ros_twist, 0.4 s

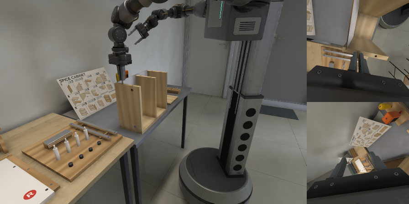R 624 -349 1222, 74 34 -57, -52 -24 -82, 70. L 641 162 1055, 0 0 -100, -87 49 0, 6. Base. Camera 484 992 1279, 0 -92 -40, -100 1 -3

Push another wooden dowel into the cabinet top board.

right_twist: {linear: {x: 0.000, y: 0.000, z: 0.000}, angular: {x: 0.00, y: 0.00, z: 0.00}}
right_gripper: {position: 0.070}
left_twist: {linear: {x: 0.003, y: -0.001, z: -0.006}, angular: {x: 0.00, y: -0.01, z: 0.00}}
left_gripper: {position: 0.000}
cmd_vel: {linear: {x: 0.000, y: 0.000}, angular: {z: 0.000}}
